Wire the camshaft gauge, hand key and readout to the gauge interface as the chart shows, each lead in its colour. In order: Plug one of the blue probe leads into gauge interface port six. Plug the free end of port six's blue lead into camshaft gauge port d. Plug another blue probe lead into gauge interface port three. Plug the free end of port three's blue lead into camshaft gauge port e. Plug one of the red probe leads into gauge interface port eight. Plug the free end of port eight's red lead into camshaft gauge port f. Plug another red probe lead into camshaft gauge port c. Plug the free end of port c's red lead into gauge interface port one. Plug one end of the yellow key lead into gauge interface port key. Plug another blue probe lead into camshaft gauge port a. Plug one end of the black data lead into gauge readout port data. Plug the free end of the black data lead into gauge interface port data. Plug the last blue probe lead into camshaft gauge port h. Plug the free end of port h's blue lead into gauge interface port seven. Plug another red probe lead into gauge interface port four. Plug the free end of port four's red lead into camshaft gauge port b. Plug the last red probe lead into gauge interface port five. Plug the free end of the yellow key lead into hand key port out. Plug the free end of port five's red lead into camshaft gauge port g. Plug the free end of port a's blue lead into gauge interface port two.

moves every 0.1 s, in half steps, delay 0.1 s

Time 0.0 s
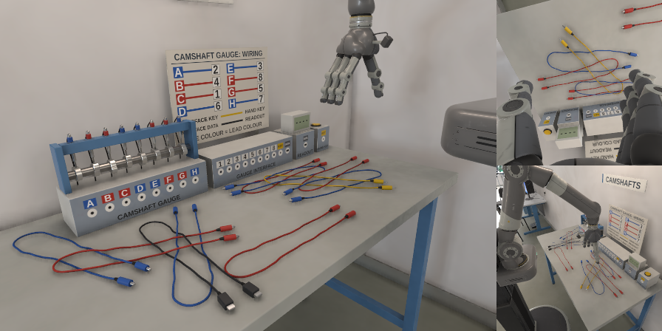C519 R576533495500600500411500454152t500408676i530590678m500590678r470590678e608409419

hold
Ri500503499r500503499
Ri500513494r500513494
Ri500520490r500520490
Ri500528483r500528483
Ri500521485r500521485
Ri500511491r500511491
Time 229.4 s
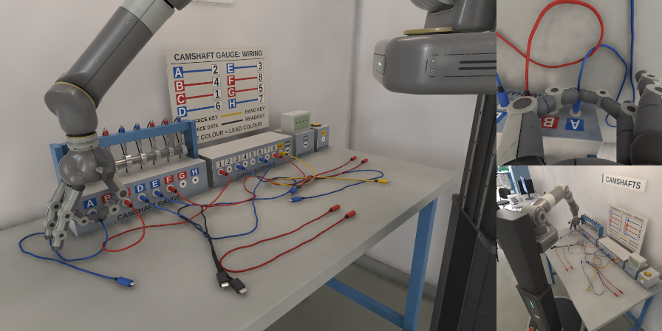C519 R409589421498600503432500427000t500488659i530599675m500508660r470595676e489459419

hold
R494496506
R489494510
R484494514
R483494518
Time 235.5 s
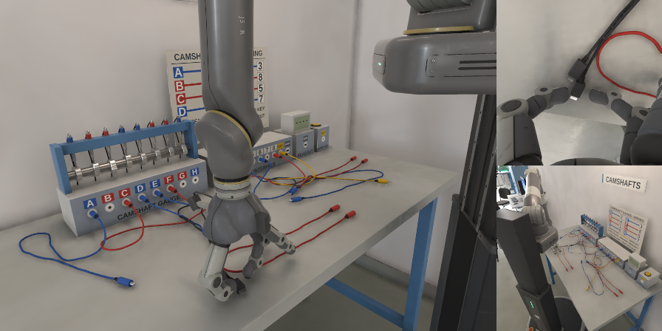C519 R491599374501600500561499579030t500472658i530624657m500525660r470625657e503432373

R489504518
R485500524
R485500524
R484500522
R486500522
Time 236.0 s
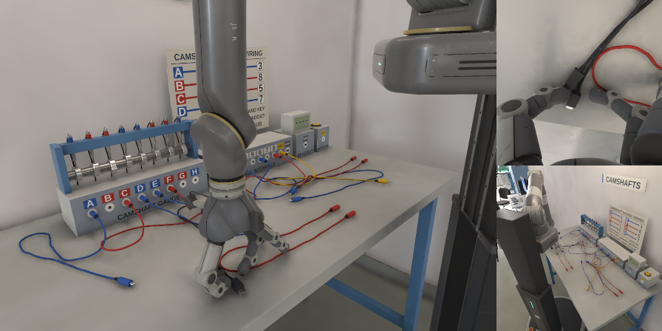C519 R489600378501600500561499579030t500472658i530624657m500525660r470625657e501433377

R493498511
R503498497
R507498489
R507500489
hold
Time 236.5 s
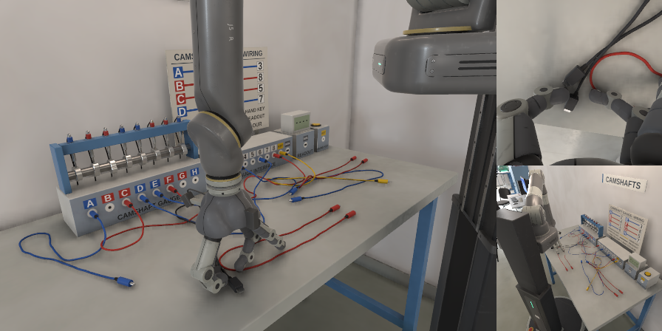C519 R488600380501600500561499579030t500472658i530624657m500525660r470625657e501433378

hold
hold
hold
Rt500506500m500495500
hold
R500500500m500495500
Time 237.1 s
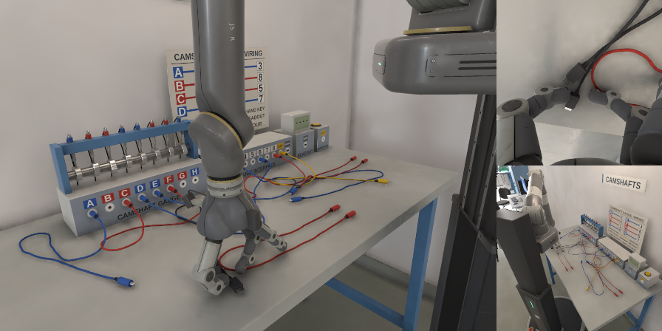C519 R488600379501600500561499579028t500473658i530624657m500524660r470625657e501433377

R501500497t500503500m500495500
R502500499t500503500m500495500
R501500502m500495500
Rt500504500m500495500
R500500500t500504500m500495500
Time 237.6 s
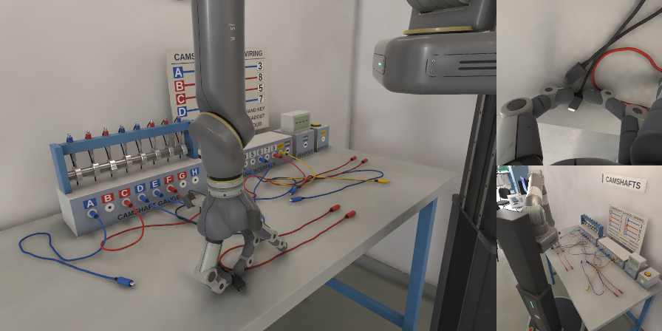C519 R488600379501600500561499579014t500479658i530624657m500516660r470625657e501433378

Rt500504499m500495500
R500496500t500500499m500499500
R500492500t500501498i500499501m500496497r500498501
R500486500t500503497i500494505m500493495r500494505
R500478500t500506497i500493506m500491495r500493506
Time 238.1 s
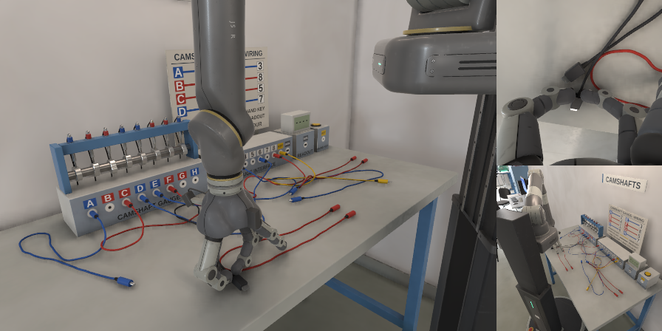C519 R488599379501600500561499579006t500482657i530624657m500511659r470623658e501432377

R500472500t500503499i500492506m500496499r500492506
R500470500i500492506r500492506
R501474502i500492506r500492506
R500484500t500504499i500492505m500495498r500492505
Ri500492505r500492505
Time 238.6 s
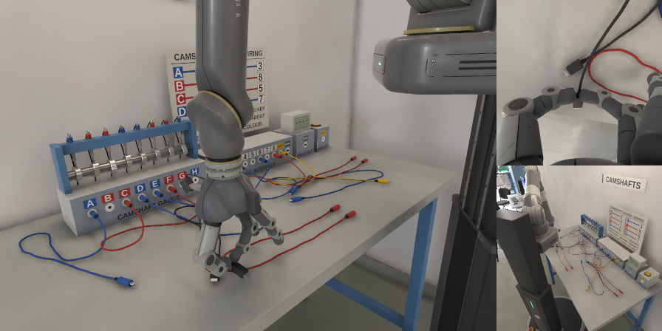C519 R488592379501600500561500579005t500483658i530612667m500511660r470612667e506426374

Ri500492505r500492505
Rt500504498i500492505r500492505
Ri500492504m500494498
R508496493
R520490478
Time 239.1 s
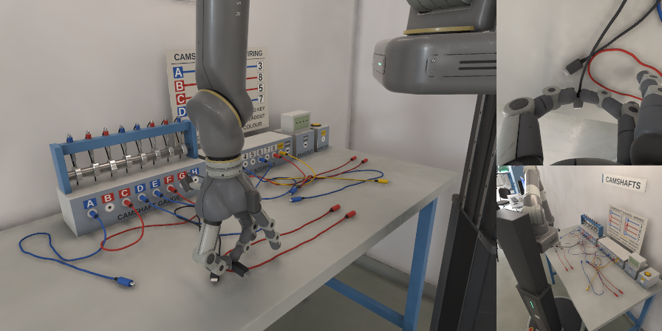C519 R488591379501600500561499579004t500483658i530599674m500511661r470600674e506425373

R526498476501502502500
R522520490501506502500
R514534504500506500500
R504534505
R503528501
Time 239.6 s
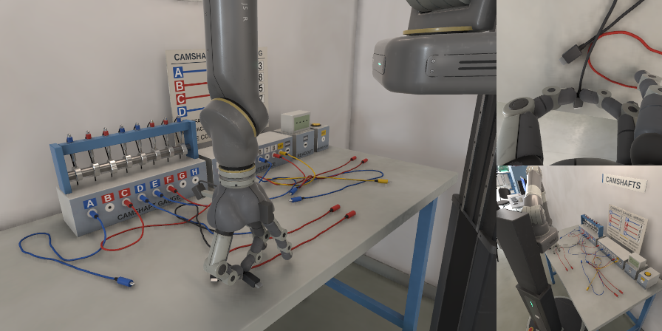C519 R493595376500600501563499577004t500483658i530598675m500511661r470600675e504427377

R502520499
R500512500
R500510500498500501500t500505498i500499501m500493496
R500508500t500505497i500497501m500492495r500498501
Rt500506497i500497502m500491495
